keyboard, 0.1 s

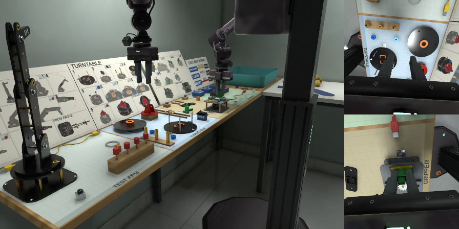R 246 311 1335, -1 100 1, 83 1 -55, 17. L -108 173 981, 1 100 0, -83 1 55, 34. Base. Camera 387, 0 30 95, 100 1 0

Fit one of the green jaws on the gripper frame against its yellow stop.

R> z15
